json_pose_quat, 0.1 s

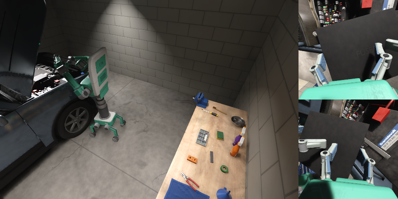R 527 -78 1158, 28 73 -62, 14 -67 -73, 59. L 528 44 1207, 28 20 -94, -5 -97 -22, 116. Base. Camera -1112 1529 2211, 16 -75 -64, -98 -21 0
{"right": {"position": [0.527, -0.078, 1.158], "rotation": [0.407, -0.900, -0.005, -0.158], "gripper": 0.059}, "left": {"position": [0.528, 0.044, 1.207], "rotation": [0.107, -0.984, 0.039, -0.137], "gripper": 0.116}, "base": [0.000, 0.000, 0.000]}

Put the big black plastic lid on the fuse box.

{"right": {"position": [0.541, -0.057, 1.153], "rotation": [0.390, -0.904, 0.008, -0.177], "gripper": 0.056}, "left": {"position": [0.549, 0.050, 1.185], "rotation": [0.067, -0.985, 0.058, -0.149]}}
